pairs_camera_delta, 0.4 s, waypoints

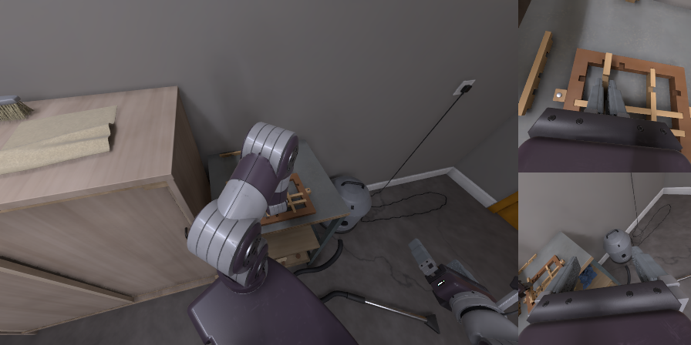R 444 211 476, 28 -35 89, 87 48 -9, 94. L 13 83 800, -16 -5 99, 97 -17 15, 11. Base. Head 47 49. Camera 1515, 0 -65 -76

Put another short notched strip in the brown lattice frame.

R: position x=+0 y=+0 z=+0 rotation rx=-0.1 ry=+0.0 rz=+0.0 | L: position x=+0 y=+3 z=+3 rotation rx=+0.2 ry=-0.2 rz=-0.5 grip=-11 | base forward=+0 left=+0 turn_left=+0.0
